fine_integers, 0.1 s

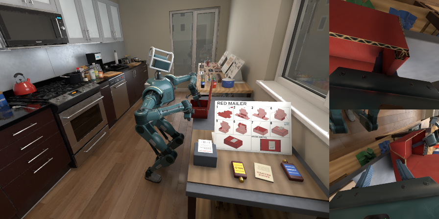R 336 -191 87, 0 70 -71, -5 71 70, 63. L 374 180 23, 41 3 -91, -7 100 0, 9. Base. Camera 525 -1271 648, -31 85 -42, 95 32 -6
33607,-19108,8742,-725,28833,11830,6305,37360,18031,2269,-958,27202,244,920,0,0,0

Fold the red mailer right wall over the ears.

35024,-16796,9219,-449,28292,12203,7860,37348,17994,2274,-817,27156,244,668,0,0,0
